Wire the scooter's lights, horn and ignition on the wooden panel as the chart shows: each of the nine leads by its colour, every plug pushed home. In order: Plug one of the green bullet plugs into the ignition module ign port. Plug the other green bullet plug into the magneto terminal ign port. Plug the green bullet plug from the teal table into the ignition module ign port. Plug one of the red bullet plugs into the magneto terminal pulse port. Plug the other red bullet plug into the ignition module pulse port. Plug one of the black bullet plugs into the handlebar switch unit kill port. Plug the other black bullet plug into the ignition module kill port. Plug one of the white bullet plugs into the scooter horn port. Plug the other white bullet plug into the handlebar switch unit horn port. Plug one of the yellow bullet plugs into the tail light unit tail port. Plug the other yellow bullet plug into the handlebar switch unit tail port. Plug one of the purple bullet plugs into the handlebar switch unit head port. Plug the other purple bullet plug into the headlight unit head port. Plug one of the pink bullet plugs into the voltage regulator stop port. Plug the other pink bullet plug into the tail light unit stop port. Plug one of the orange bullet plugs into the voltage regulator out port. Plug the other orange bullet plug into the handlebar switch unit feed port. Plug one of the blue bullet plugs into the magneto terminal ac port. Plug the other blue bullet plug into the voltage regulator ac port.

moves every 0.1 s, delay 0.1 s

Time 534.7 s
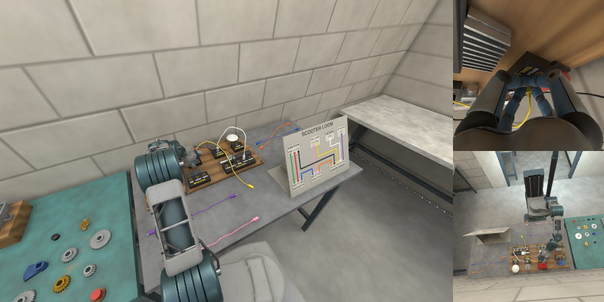C543 R449667414518578560464448578010t500490654i511500654m500519658r481500657e454581316 E472542

R499503500t500483504i515500504m500507500r493500500
R499503499t500482505i516500504m500506500r494500501
R500504499499500499500t500483505i514500504r497500500
R501501500498500497500t500483505i513500504m500501500r499500500
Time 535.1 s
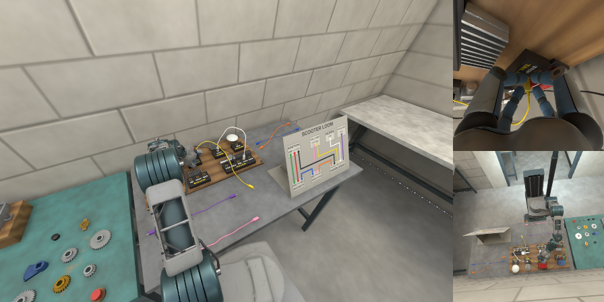C543 R449666414518577561464448577026t500481654i522500655m500526657r474500657e454580315 E472542

R501497501496500494500t500483506i512500504
R502495503496500493500t500489504i506500502m500499500r501500500
R502494504497500493500t500502500i493500497m500493497r507500497
R503495503t500510497i483500494m500487495r513500495
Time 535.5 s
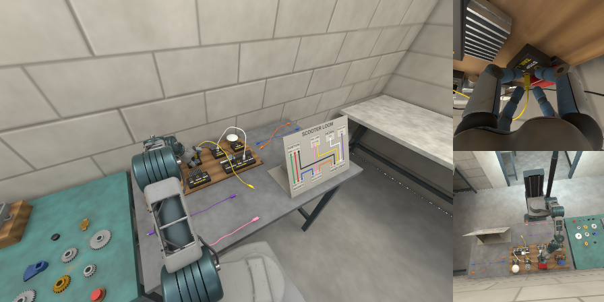C543 R450664415525578557459455579035t500470658i529500658m500525657r475500657e452581317 E472542

Rt500513495i482500493m500486494r514500494
Ri487500495
Rt500500502i503500504m500508504r492500504
Rt500502504i506500506
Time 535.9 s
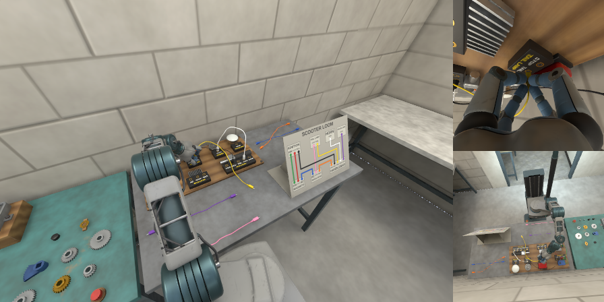C543 R450663415525578557459455580014t500482654i513500653m500516653r484500653e452581317 E472542

Rt500498503i505500505
Rt500503501i499500502
Rt500502499i496500498m500496499r504500499
Rt500506497i490500495m500489496r511500496
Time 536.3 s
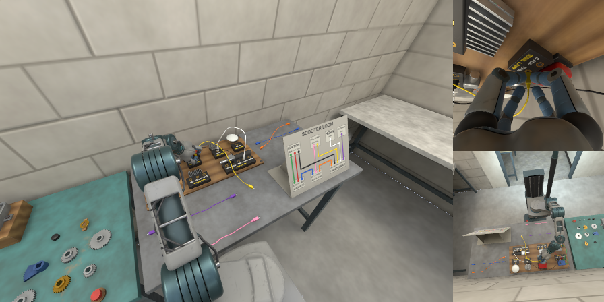C543 R450663415525578557459455580021t500483657i516500657m500523657r477500657e452581317 E472542

Rt500501500i499500500m500496500r504500500
Rm500498501r502500501
Rt500497502i505500503m500504502r496500502
Rt500503499i496500499m500496499r504500499
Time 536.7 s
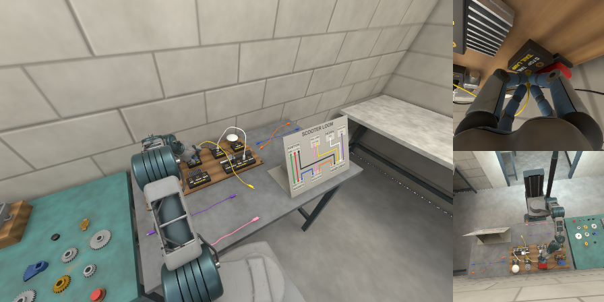C543 R450663415525578557459455580015t500484657i515500657m500518657r482500657e452581317 E472542

Rt500507496i489500494m500490495r510500495
Rt500501500i499500500m500499500r501500500
R500501500t500502499i496500498m500496498r504500498
Rt500505497i491500495m500491495r509500495
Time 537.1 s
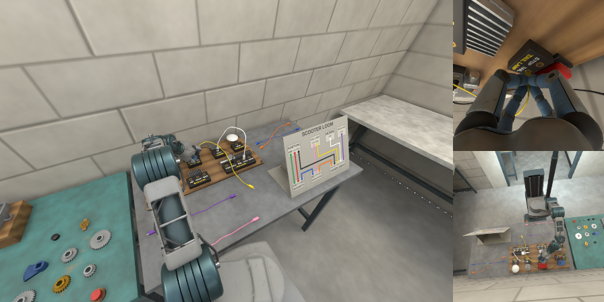C543 R450663415525578557459455580010t500487656i512500656m500516656r484500656e452581318 E472542

R500502500t500507496i488500494m500488494r512500494
R500504500
R500507500
R500509500
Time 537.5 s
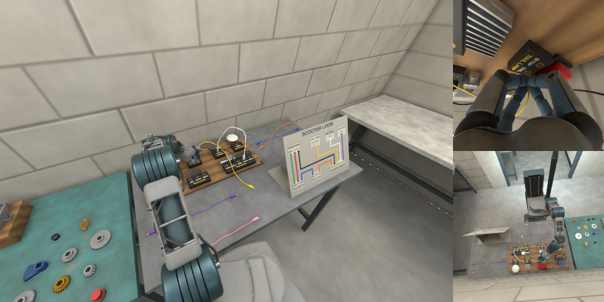C543 R450663415525578557459455579007t500489655i510500655m500514655r485500655e451581318 E472542

R500511500
R500512501
R500513500i491500495
R501513500
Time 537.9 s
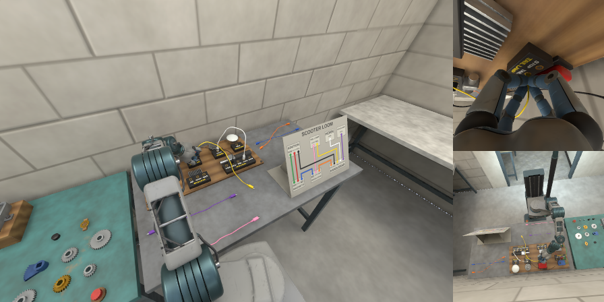C543 R450665416526577558459454579006t500489655i509500655m500514655r485500655e451582319 E472542

Rt500505498
Rt500500499i497500498m500495497r506500497
R500511501t500492501i508500501m500504500r497500500
Rt500486503i516500503m500510502r491500502
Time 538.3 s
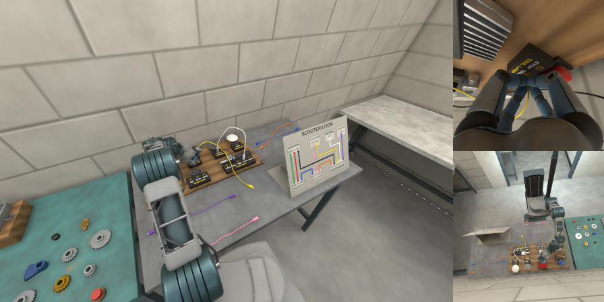C543 R450665415526577558459454579009t500487655i510500655m500515655r484500655e451582319 E472542

Ri515500503m500511503r490500503
Rm500509503r492500502
Rt500491503i509500502m500505501r494500501
Rt500490503i510500503r498500500
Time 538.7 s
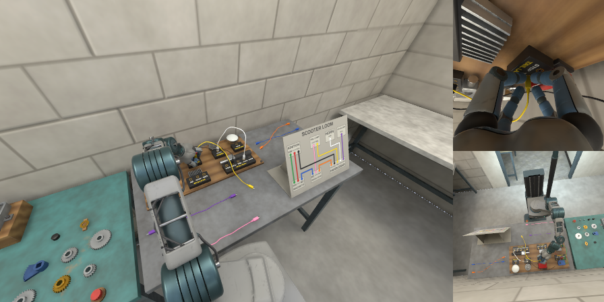C543 R450666415526578558459455579023t500481655i519500655m500523657r473500658e451582319 E472542

Rt500489504i511500504r501500500
Rt500488504i511500504m500502501
R501505499t500488504i512500504m500500501
R501504499t500487504i512500504m500499500e500504499
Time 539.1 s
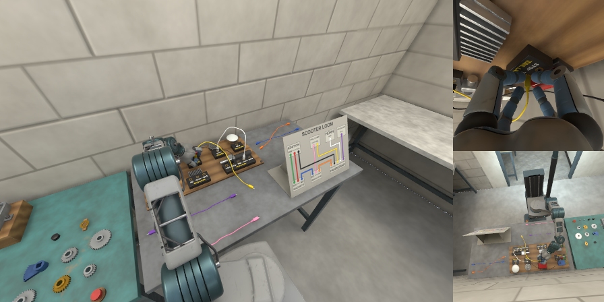C543 R450666416525578558459455579029t500478656i522500656m500527658r474500658e451582319 E472542

R501503499t500487505i512500504
R500501499i512500504
R500499499t500489504
R500496499
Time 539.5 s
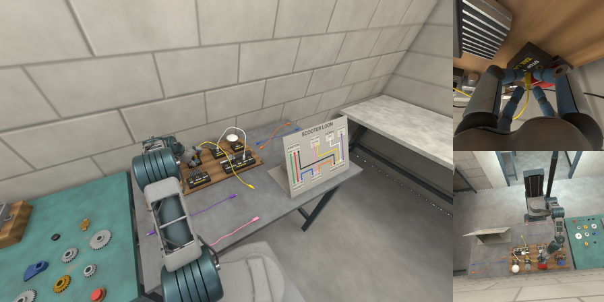C543 R450664415525578557459455579035t500472659i529500658m500526657r474500658e451583318 E472542

R500492497t500493502i505500502
R496488491t500497501i500500501
R492484483t500505498i494500498
R488479474t500508498i492500498
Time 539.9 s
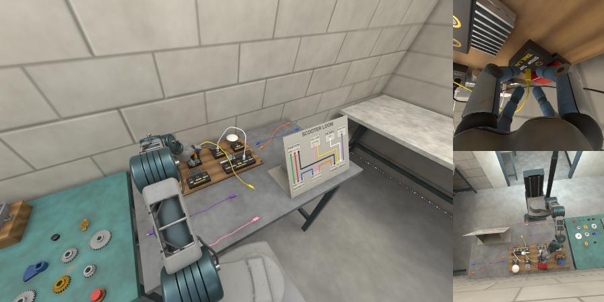C543 R448660411525578557459455579040t500467660i532500660m500526657r474500658e451579314 E472542

R486476469t500508498i493500498
R485473465
R485474466t500502499i498500499
R490483478
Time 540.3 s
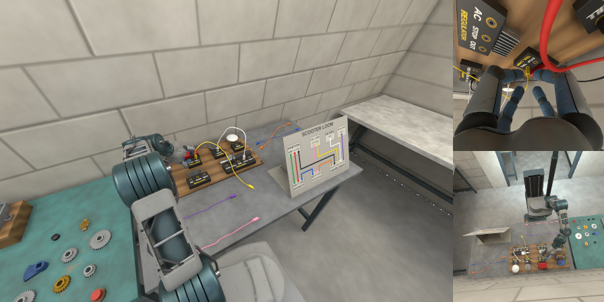C543 R442649398525578557459455579032t500474658i526500658m500526657r474500658e451573301 E472542

R496494492
hold
R500500501
R501498500499500499500t500494500i506500500m500506500r494500500
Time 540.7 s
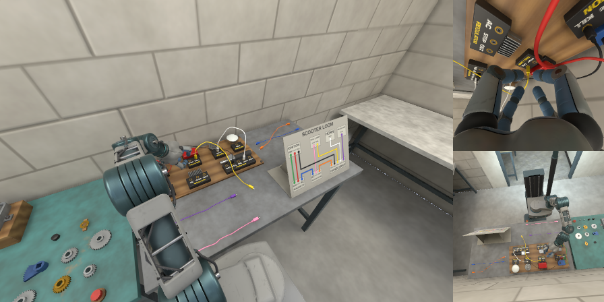C543 R441647395525578557459455580032t500475658i525500657m500526657r474500658e451572299 E472542

R503488500497498495500
R507477499495495491500
R515472497492492486500
R523474495488490483500
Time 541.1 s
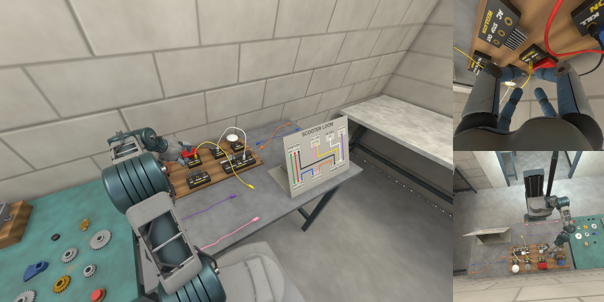C543 R445639395531579553449467579044t500469658i531500657m500531657r469500658e451570300 E472542

R531477495486490482500i501500500
R537481494484490482500
R543487492482490484500
R546491491481490485500
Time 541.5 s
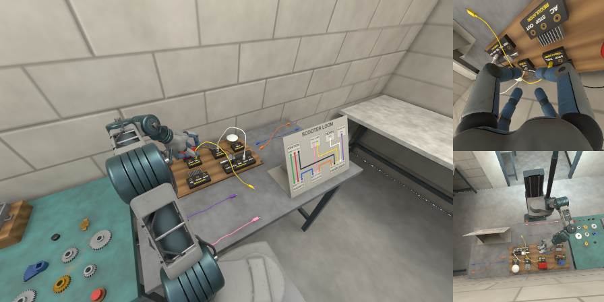C543 R460631391543580541432499573044t500469658i532500658m500532657r468500658e453567304 E472542

R550496490480490487500e512497512
R551499490479490488500
R552503490479491490500
R551507491478491492500
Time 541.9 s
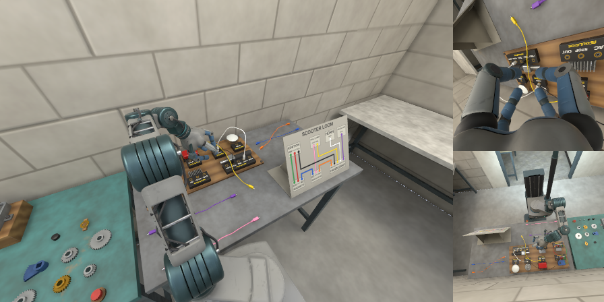C543 R481630387552582525424530558044t500469658i532500658m500532657r468500658e459565309 E472542

R550511491477491493500
R548515491476491494500
R545518492476492496500
R542521493476493498500
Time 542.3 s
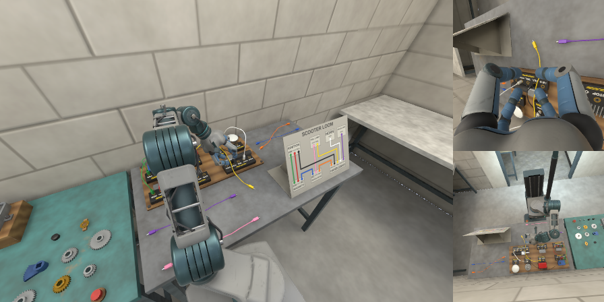C543 R501636382556583503421552533044t500469658i532500658m500532657r468500658e466565319 E472542

R538524493475493500500
R535527494475493501500
R530531495476494503500
R525533497476494504500
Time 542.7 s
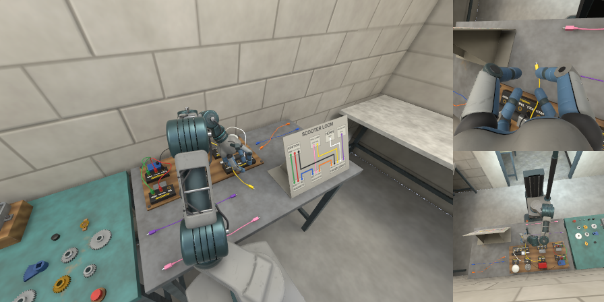C543 R516647379556580479418558504044t500469658i532500658m500532657r468500658e472570335 E472542

R519535498477495506500
R515535499478496506500
R509533499484498505500
R504528499491499503500
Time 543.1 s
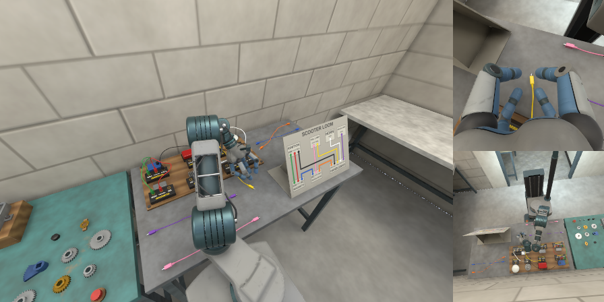C543 R522662377551575458415549483044t500469658i532500658m500532657r468500658e478580353 E472542

R501516499
hold
hold
R500500501500500501500
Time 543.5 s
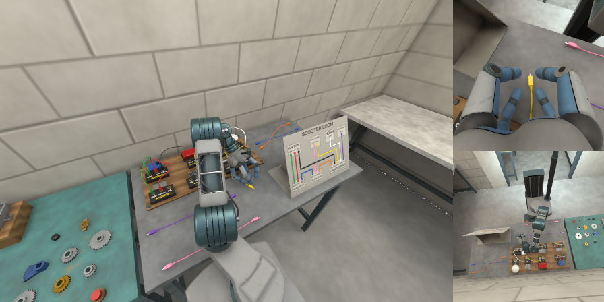C543 R523666377551574456414548481044t500469658i532500658m500532657r468500658e479582355 E472542

hold
hold
R501505496500498500500t500505500i495500500m500495500r506500500
R503511493500496500500
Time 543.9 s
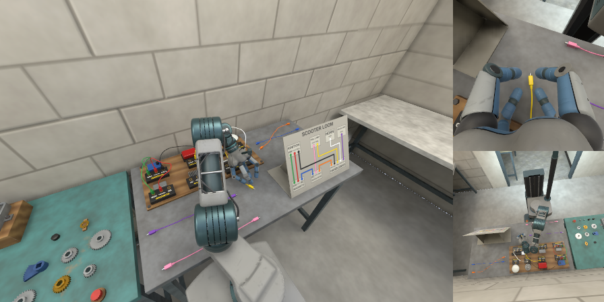C543 R523667377551574456414547480042t500470658i531500658m500531657r469500658e479582355 E472542

R504514492501496500500t500505500i495500500m500495500
R504514493501497500500t500503499i496500499m500496499r504500499
R502511495500498500500t500504499i495500498m500495498r505500498
R501508498t500501500i499500500m500499500r501500500
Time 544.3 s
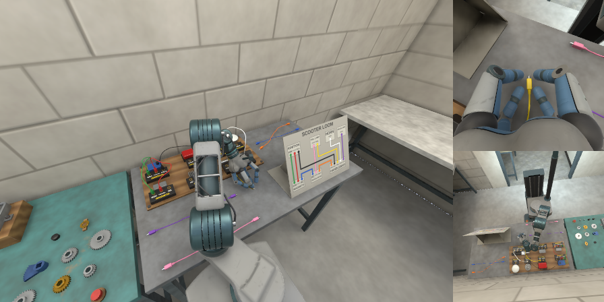C543 R524672374553574459415547476031t500475657i525500657m500525657r476500657e478582353 E472542

R500506500t500499501r499500501
R500504500r498500501
Rt500499500
Rm500502501r497500501
Rt500506500i494500500m500497501r503500501
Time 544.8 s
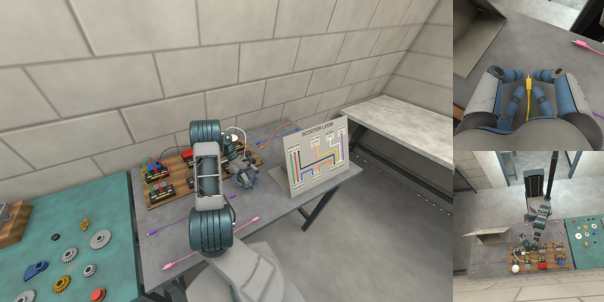C543 R524674374553575459415547476030t500475657i525500657m500523656r477500657e478583353 E472542

Ri490500500m500492501
Ri495500500m500497501r503500501
Rt500506500i495500500m500502501r499500501
Rt500502499i498500499m500497499r503500499
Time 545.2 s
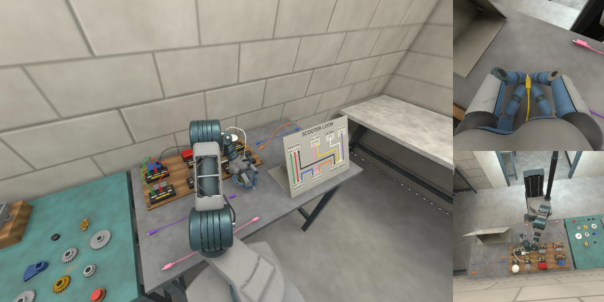C543 R524674374553575459415547476020t500481658i518500657m500520658r480500657e478583353 E472542

Rt500502498i497500498m500496498r504500498
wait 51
R500501500
hold
R500502500
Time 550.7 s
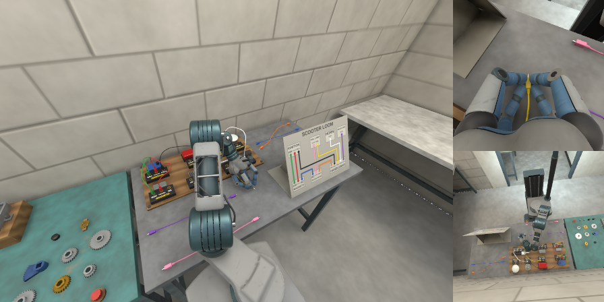C543 R524674374553575459415547476016t500483656i515500655m500518657r481500656e478583353 E472542

hold
R500503500
hold
R500501500
R500497500
R499490501
R498482502
R497477503
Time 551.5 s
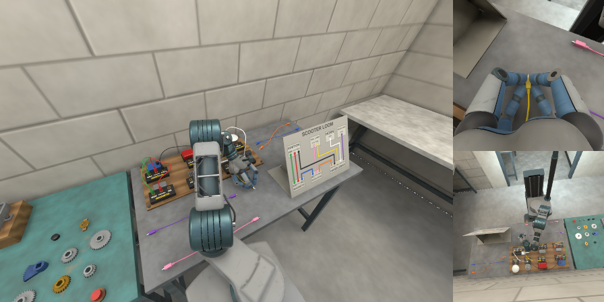C543 R524672374553575459415547476017t500483656i515500655m500519657r481500657e478581352 E472542

R496477503
R497486502
hold
R500500500
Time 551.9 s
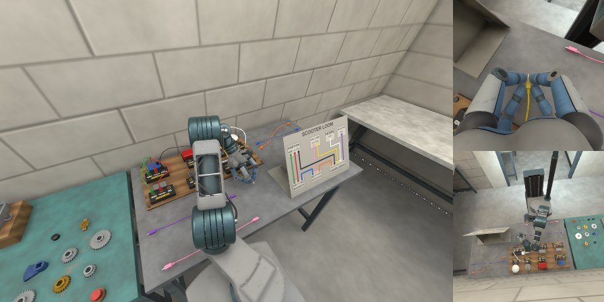C543 R523664375553575459415547476017t500483656i515500655m500519657r481500657e478578351 E472542

hold
hold
hold
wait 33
R501485498504501502500
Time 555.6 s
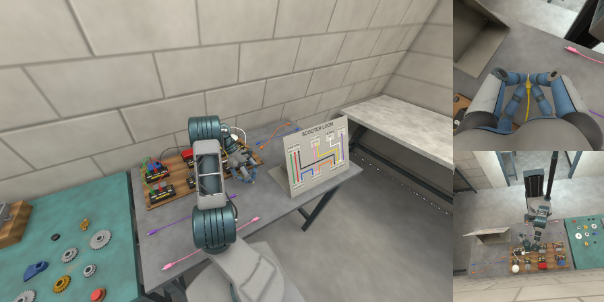C543 R523664375553575459415547476017t500483656i515500655m500519657r481500657e478579351 E472542

R502471496509503505500
R503463494514505508500
R504463496517506511500e510470452
R504462497519506512500e509474449
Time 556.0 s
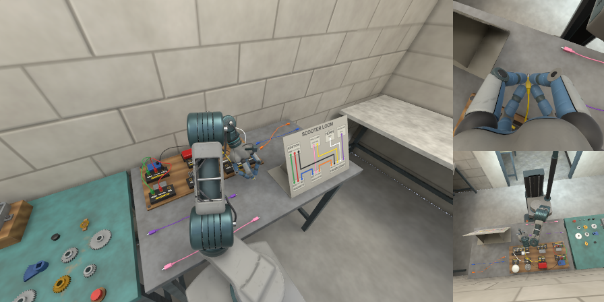C543 R523651374542586471409541490017t500483656i515500655m500519657r481500657e482567336 E472542

R505461498519506512500
R505461501519506513500
R505461505519506513500
R504461509520505513500
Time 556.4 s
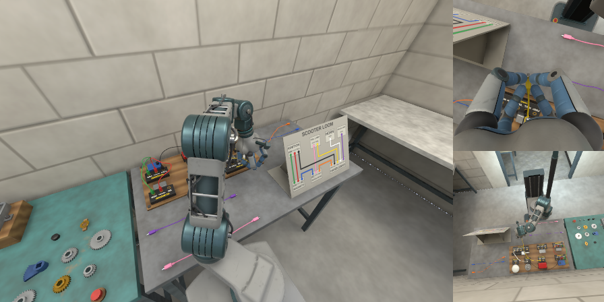C543 R525635375524597494403524507017t500483656i515500655m500519657r481500657e485558315 E472542

R502462515520505513500
R500463523519505513500
R498466530519505514500
R495472535519506514500
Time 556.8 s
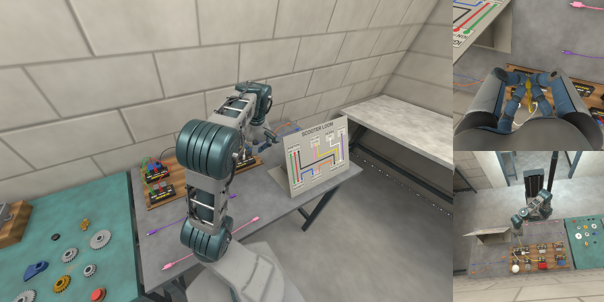C543 R525619385507598521402503518017t500483656i515500655m500519657r481500657e487556307 E472542

R492481539519506515500
R488496541519506516500
R485513540518507517500
R483532533516507515500
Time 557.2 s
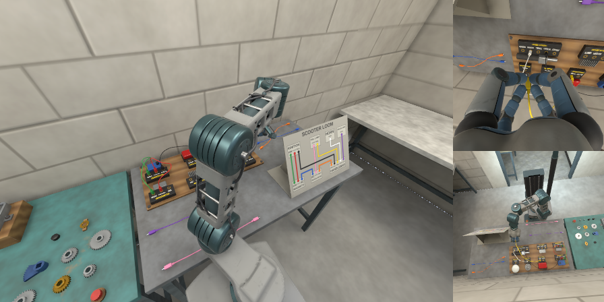C543 R519616401491589545406477525017t500483656i515500655m500519657r481500657e493556311 E472542

R482547525515507513500
R484557515513508511500
R486560507511509509500
R490561501510510508500
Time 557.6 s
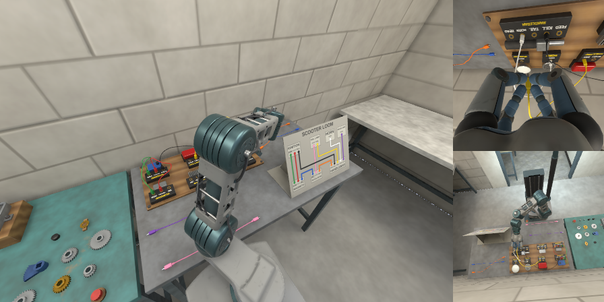C543 R513637409483577562414458529017t500483656i515500656m500519657r481500657e494557313 E472542

R494559498509510507500
R500549495507509505500
R504536493505507503500e513511510
R503520494e508509505
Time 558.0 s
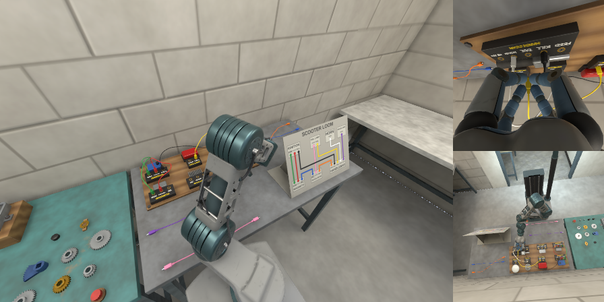C543 R512657408486568572422447534017t500483656i515500656m500519657r481500657e500562318 E472542

hold
R500502500
hold
hold
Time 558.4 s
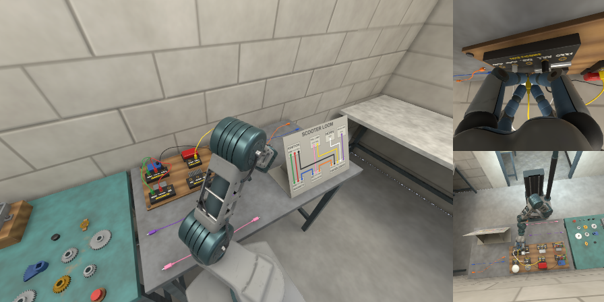C543 R512659407486568572422447535017t500483656i515500656m500519657r481500657e500563319 E472542

hold
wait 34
R499507498
R498513496
R499513497
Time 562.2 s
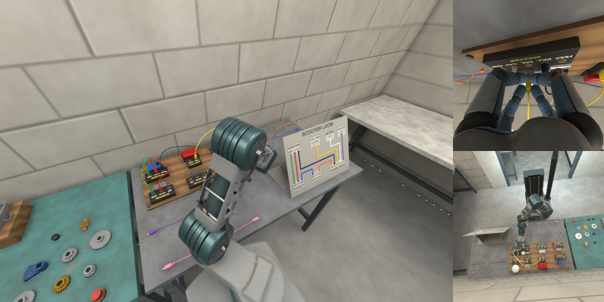C543 R512662407486568572422447535017t500483656i515500656m500519657r481500657e501564320 E472542

R500509499
R500506501
R499503503
R499502503
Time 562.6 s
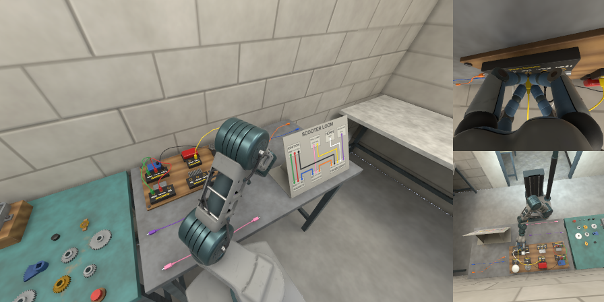C543 R512664407486568572422447535017t500483656i515500656m500519657r481500657e503565322 E472542

R500502501
hold
R500502499
hold
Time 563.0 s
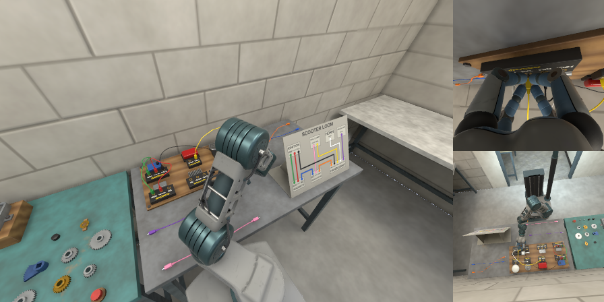C543 R512665407486568572422447535017t500483656i515500656m500519657r481500657e503565322 E472542

R500501500
hold
hold
hold
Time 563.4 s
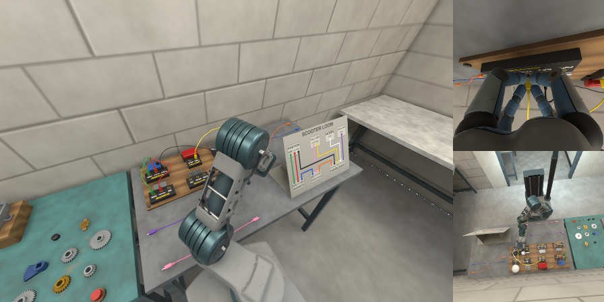C543 R512665407486568572422447535017t500483656i515500656m500519657r481500657e503565322 E472542

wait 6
Rt500502499i497500498m500493497r507500497
Rt500510495i486500492m500482490r518500491
Rt500517490i474500483m500470481r530500481
Rt500518489i473500481m500466477r534500477
R500503501m500466477r533500477
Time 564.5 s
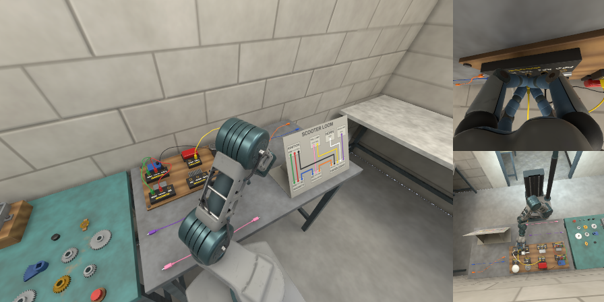C543 R512665407486568572422447535008t500489653i507500651m500517656r483500656e503565322 E472542

R500505501i478500484m500467477
R500508500r533500477
R500510500i479500484
R500513500
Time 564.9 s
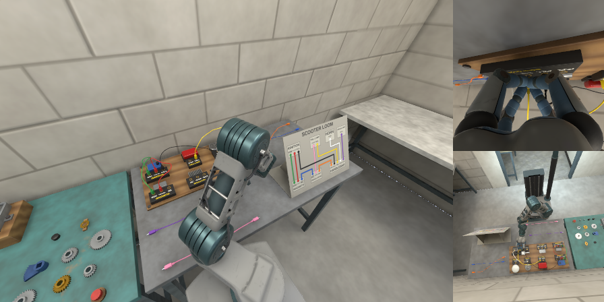C543 R512667407486567573422447534008t500489653i506500651m500517656r483500656e504566324 E472542

R499513501
R500512500
hold
hold
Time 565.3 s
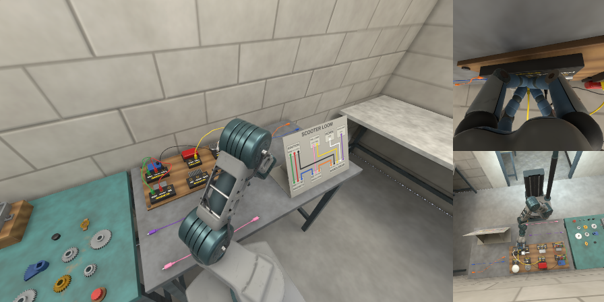C543 R512667408486566574422446533008t500489653i506500651m500517656r483500656e505567325 E472542

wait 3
R500501502500500500500
hold
hold
R500502501
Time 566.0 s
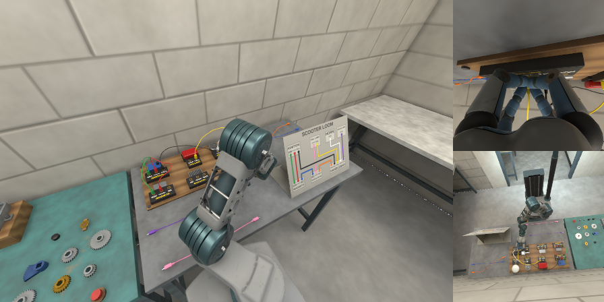C543 R512667407486565574423446533008t500489653i506500651m500517656r483500656e505567324 E472542

R500500501500500500500
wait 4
R500500500
hold
hold
hold
R500502500t500513492i480500486m500469479r531500479
R500507500498500500500t500504497i492500494m500481488r519500488
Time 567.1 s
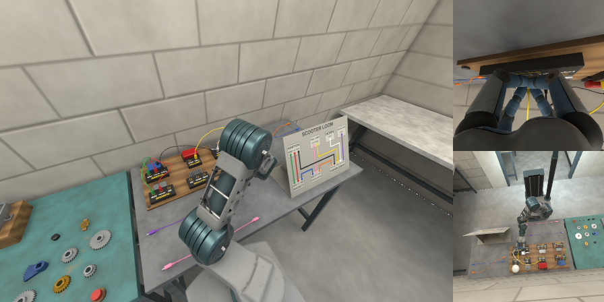C543 R512667407486565574422446533008t500489653i506500651m500517656r483500656e505567324 E472542

R500511500497500500500t500492503i510500503m500499498r501500498
Rt500486505i519500507m500508502r492500502
Rt500486505i517500506m500509502r491500502
Rt500483506i515500505m500509502r491500502
